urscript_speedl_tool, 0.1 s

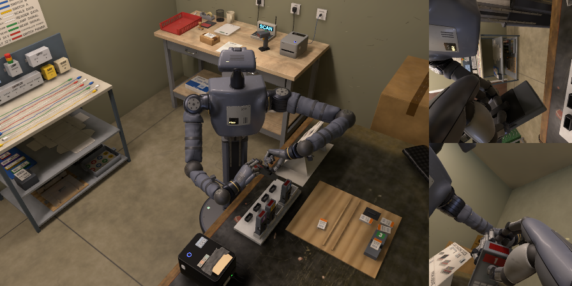R 148 1195 1182, 68 37 63, 36 -92 14, 45, tips 15 17 125, 24 77 126, 6 77 126, -10 40 66, -21 39 60. L 203 1237 1211, -62 70 -35, 43 -7 -90, 3, tips 18 -33 107, 19 -58 109, 7 -45 63, -10 -43 57, -22 -42 51. Base. Camera 2362, -3 66 75, 100 4 0

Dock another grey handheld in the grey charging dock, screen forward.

speedl(in_tool([0.003, 0.003, 0.021, 0.00, 0.00, 0.00]), a=5) # right
rq_move(164) # right
set_thumb([0.000, 0.000, 0.000]) # right
set_index([0.000, -0.010, 0.000]) # right
set_middle([0.000, -0.011, 0.000]) # right
set_ring([0.000, 0.000, 0.000]) # right
set_little([0.000, 0.000, 0.000]) # right
speedl(in_tool([0.000, 0.000, 0.000, 0.00, 0.00, 0.00]), a=5) # left
rq_move(254) # left
set_thumb([0.000, 0.000, 0.000]) # left
set_index([0.000, 0.000, 0.000]) # left
set_middle([0.000, 0.000, 0.000]) # left
set_ring([0.000, 0.000, 0.000]) # left
set_little([0.000, 0.000, 0.000]) # left
set_base([0.000, 0.000, 0.00])
